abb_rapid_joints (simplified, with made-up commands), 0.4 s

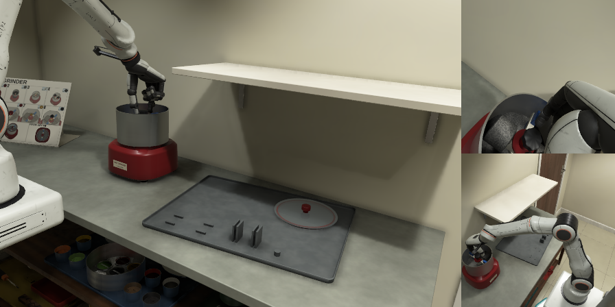R joints -15 21 98 -25 30 18, 714 169 1042, -1 -1 -100, 100 5 -1, 31, tips 21 30 177, 22 103 178, 9 62 105, -14 58 93, -30 55 84. Torso joints 569. Base. Camera -279 -826 1355, 81 49 -32, 54 -84 5
MoveAbsJ [-15.2,21.5,98.2,-25.2,29.6,18.1], v10, fine, tool0;
g_MoveTo 30.8;
Set_thumb [20.5,30.3,177.1];
Set_index [21.6,102.8,178.3];
Set_middle [8.8,61.9,105.0];
Set_ring [-13.9,57.5,93.2];
Set_little [-30.4,55.4,84.4];
Set_torso [569.2];
Set_base [0.0,0.0,0.0];

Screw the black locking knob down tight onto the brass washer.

MoveAbsJ [-13.1,21.5,98.0,-11.5,27.7,-0.3], v150, fine, tool0;
g_MoveTo 30.4;
Set_thumb [19.9,30.5,176.8];
Set_index [21.9,102.5,177.9];
Set_middle [8.9,61.9,104.8];
Set_ring [-14.0,57.5,93.3];
Set_little [-30.3,55.9,84.0];
Set_base [-0.1,-0.1,0.0];
